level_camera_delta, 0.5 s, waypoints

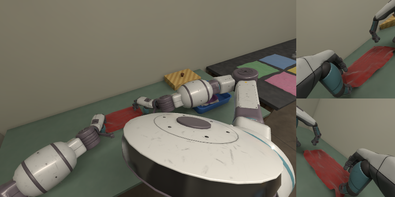R -97 689 674, -33 92 21, -68 -39 63, 49, tips 21 23 153, 30 93 155, 6 93 154. L -315 692 555, -9 93 36, 18 37 -91, 46, tips 21 -25 154, 30 -91 155, 6 -91 154. Base. Camera 773, -4 65 76, 100 5 0

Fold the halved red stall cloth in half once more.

R476490535497463487540t500479500i500521500m500521500 L517491513488540501540t500521500i500479500m500479500 B500500500
